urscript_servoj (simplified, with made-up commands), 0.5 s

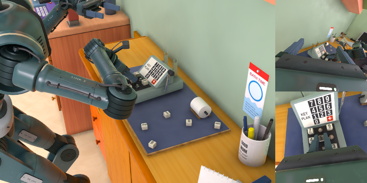R joints 68 29 -84 125 -150 92 82, 446 -43 844, 65 10 -75, 15 -99 0, 18. L joints 6 44 9 138 -101 48 -6, 426 172 1039, 68 -73 -7, -73 -68 7, 110. Torso joints 299. Base. Camera 127 -1144 1524, 25 80 -55, 95 -32 -4
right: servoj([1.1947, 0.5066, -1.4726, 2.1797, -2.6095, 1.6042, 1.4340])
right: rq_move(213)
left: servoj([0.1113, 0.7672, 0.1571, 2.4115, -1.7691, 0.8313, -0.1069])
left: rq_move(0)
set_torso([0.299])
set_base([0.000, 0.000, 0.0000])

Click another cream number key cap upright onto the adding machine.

right: servoj([1.1774, 0.5069, -1.4856, 2.1686, -2.6321, 1.5885, 1.4361])
right: rq_move(231)
left: servoj([0.1145, 0.7673, 0.1544, 2.4090, -1.7695, 0.8317, -0.1063])
